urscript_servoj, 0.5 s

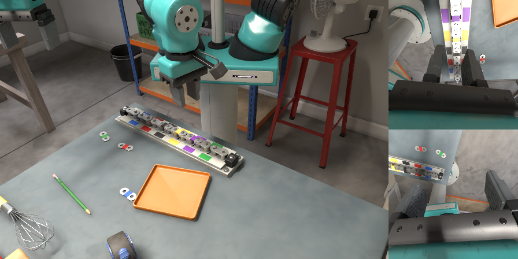R joints -8 26 92 -22 67 17, 623 -298 301, 0 0 -100, 0 -100 0, 94. L joints -28 40 107 -25 45 98, 572 18 152, 0 0 -100, 77 -64 0, 31. Camera 1167 193 528, -77 -21 -61, -21 97 -7
servoj([-0.1312, 0.4481, 1.6005, -0.3791, 1.1682, 0.2945]) # right
rq_move(0) # right
servoj([-0.4956, 0.7008, 1.8708, -0.4405, 0.7926, 1.7179]) # left
rq_move(170) # left

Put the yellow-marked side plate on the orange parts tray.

servoj([-0.5078, 0.8061, 1.9109, -0.5171, 0.6593, 2.0635]) # left
